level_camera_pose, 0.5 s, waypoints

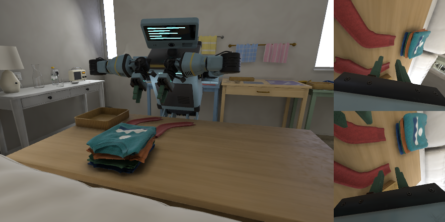R -157 202 951, -10 79 -61, -24 -61 -76, 32. L -30 201 952, -27 77 -57, -36 -63 -69, 34. Base. Camera 354, 0 27 96, 100 0 0
R461551488490579439476439424032 L492550488473577443464437431034 B500500500

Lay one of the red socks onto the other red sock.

R453559479494596472472472408035 L492559503481593468428464440039
